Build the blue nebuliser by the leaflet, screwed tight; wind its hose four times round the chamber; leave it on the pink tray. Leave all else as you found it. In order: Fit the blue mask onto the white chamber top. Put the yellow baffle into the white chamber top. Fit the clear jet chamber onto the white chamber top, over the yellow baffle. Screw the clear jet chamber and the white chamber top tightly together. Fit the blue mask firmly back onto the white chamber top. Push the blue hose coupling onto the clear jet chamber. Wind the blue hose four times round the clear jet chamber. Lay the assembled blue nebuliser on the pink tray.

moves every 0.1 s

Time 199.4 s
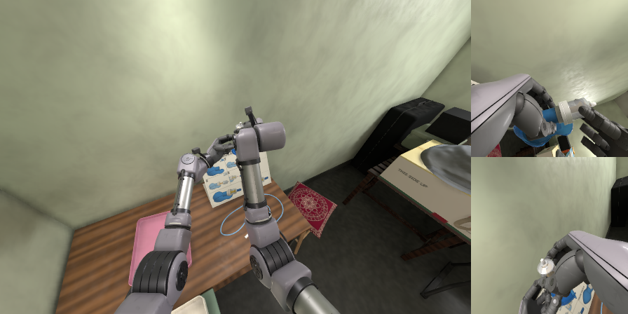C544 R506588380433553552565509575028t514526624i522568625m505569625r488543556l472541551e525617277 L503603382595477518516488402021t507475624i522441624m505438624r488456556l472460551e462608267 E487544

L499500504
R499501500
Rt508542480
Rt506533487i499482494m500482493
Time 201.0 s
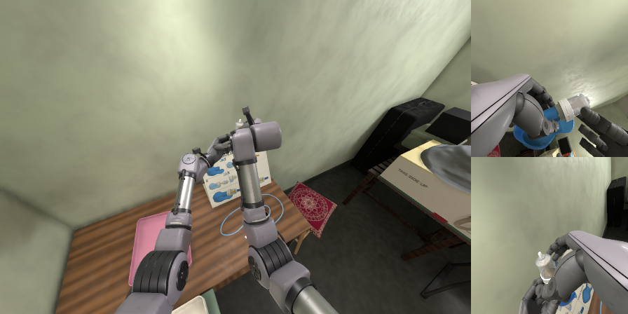C544 R506588381433553552566510575061t515511624i524588625m505585625r489541564l473537559e524616277 L502602383595476520517487402022t512475624i522439625m505439624r488456556l472460551e462608267 E487544

R509485493i500495500m500498500 Lt503479494
R518473487500499499500i500496500
R520471486500496496500
R517480489500492493500 L501500501502500502500
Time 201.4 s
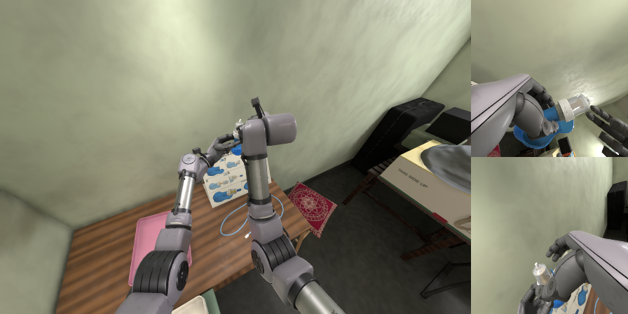C544 R512579376433556550564507577058t515510624i524583625m505584625r489540566l473537559e526614279 L503603383595477519517488402022t511475624i522439625m505438624r488456556l472460551e462608267 E487544

R510495493500486487500 L502500501507500512500
R504508497500480483500 L502499501513500524500
R501517500500476479500 L502499500517501531500t503478494m500508497
R501521501502474478500 L501501500518502532500t503480495
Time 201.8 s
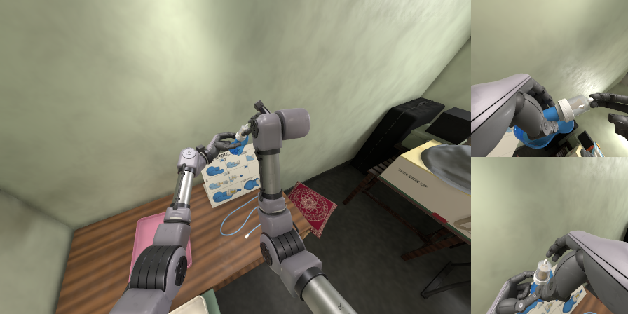C544 R514583374438572532540494592058t515510624i524583625m505584625r489540566l473537559e532613283 L503604383598506517516512402022t510475624i522439625m505438624r488456556l472460551e462604268 E487544

R501522500503473478500 L499501501517503532500
R502522499504472479500 L497501501517503532500
R504521498505471480500 L495500502517504532500t504478494
R506522498506471480500 L493501502517504532500t504479495
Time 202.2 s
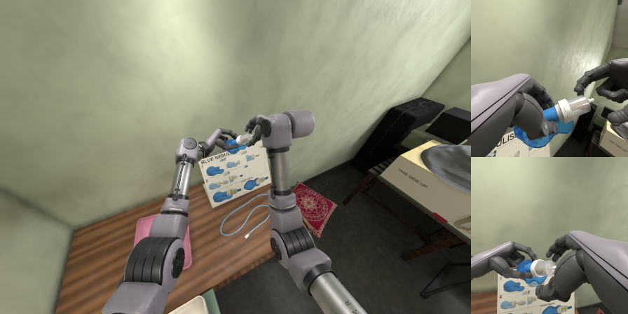C544 R516593373453587515497482598058t515510624i524583625m505584625r489540566l473537559e539614285 L502606383588544519500539408022t509475624i522439624m505438624r488456556l472460551e461597271 E487544

R506520497507471482500 L491500502516505531500t504476493i499512495m500509496
R507519497508470483500 L490500501515505529500t504478494i499511496
R509517497509470484500 L493499501510503519500
R510516497510471485500 Lt505480495m500508497
